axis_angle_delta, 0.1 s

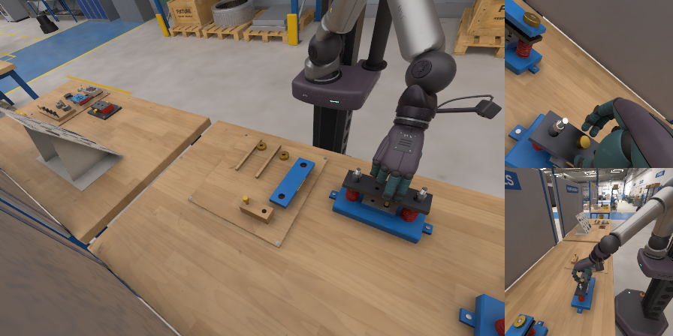R 510 359 110, 3 0 -100, 100 3 3, 34, tips 15 20 124, 24 70 125, 6 70 125, -10 42 63, -22 41 57. Base. Camera 905 339 575, -48 -48 -73, -56 81 -17

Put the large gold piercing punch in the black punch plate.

position: 0.7 -1.5 3.2; rotation: 0.02 -0.11 -0.99 0.2; gripper: 3.3; thumb: 0.0 0.2 0.0; index: 0.0 0.0 0.0; middle: 0.1 0.0 0.0; ring: 0.0 -0.1 0.1; little: 0.0 0.0 0.1
base: 0.0 0.0 0.0
